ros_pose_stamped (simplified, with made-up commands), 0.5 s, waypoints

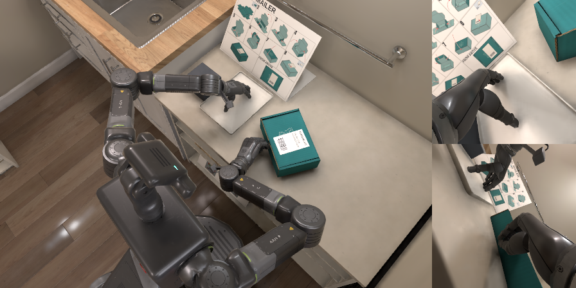R 478 81 809, 67 -12 -73, 64 59 50, 0, tips 14 41 124, 21 51 125, 4 50 125, -12 51 122, -27 52 109. L 554 305 797, 1 -1 -100, -100 9 -1, 96, tips 15 12 123, 21 -106 124, 4 -107 125, -13 -107 121, -28 -104 102. Base. Camera 65 -318 1979, 22 40 -89, 78 -63 -9
right_pose: {position: {x: 0.4783, y: 0.0807, z: 0.8092}, orientation: {x: 0.439, y: 0.820, z: 0.116, w: 0.347}}
right_gripper: {position: 0.0000}
right_thumb: {thumb_x: 0.0142, thumb_y: 0.0410, thumb_z: 0.1236}
right_index: {index_x: 0.0211, index_y: 0.0507, index_z: 0.1254}
right_middle: {middle_x: 0.0040, middle_y: 0.0496, middle_z: 0.1253}
right_ring: {ring_x: -0.0124, ring_y: 0.0505, ring_z: 0.1217}
right_little: {little_x: -0.0271, little_y: 0.0524, little_z: 0.1091}
left_pose: {position: {x: 0.5541, y: 0.3048, z: 0.7972}, orientation: {x: -0.676, y: 0.737, z: -0.007, w: 0.003}}
left_gripper: {position: 0.0960}
left_thumb: {thumb_x: 0.0147, thumb_y: 0.0122, thumb_z: 0.1230}
left_index: {index_x: 0.0214, index_y: -0.1060, index_z: 0.1239}
left_middle: {middle_x: 0.0039, middle_y: -0.1066, middle_z: 0.1252}
left_ring: {ring_x: -0.0127, ring_y: -0.1069, ring_z: 0.1213}
left_little: {little_x: -0.0280, little_y: -0.1042, little_z: 0.1023}
base: {forward: 0.0000, left: 0.0000, turn_left: 0.000}

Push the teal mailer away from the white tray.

right_pose: {position: {x: 0.5113, y: 0.0589, z: 0.8090}, orientation: {x: 0.439, y: 0.820, z: 0.116, w: 0.347}}
right_thumb: {thumb_x: 0.0152, thumb_y: 0.0439, thumb_z: 0.1226}
right_index: {index_x: 0.0203, index_y: 0.0477, index_z: 0.1243}
right_middle: {middle_x: 0.0041, middle_y: 0.0490, middle_z: 0.1250}
right_ring: {ring_x: -0.0124, ring_y: 0.0510, ring_z: 0.1217}
right_little: {little_x: -0.0277, little_y: 0.0536, little_z: 0.1093}
left_pose: {position: {x: 0.5524, y: 0.3052, z: 0.7938}, orientation: {x: -0.677, y: 0.736, z: -0.002, w: -0.003}}
left_thumb: {thumb_x: 0.0148, thumb_y: 0.0126, thumb_z: 0.1230}
left_middle: {middle_x: 0.0039, middle_y: -0.1047, middle_z: 0.1262}
left_ring: {ring_x: -0.0126, ring_y: -0.1071, ring_z: 0.1213}
left_little: {little_x: -0.0285, little_y: -0.1048, little_z: 0.1017}
base: {forward: 0.0001, left: 0.0000, turn_left: 0.000}
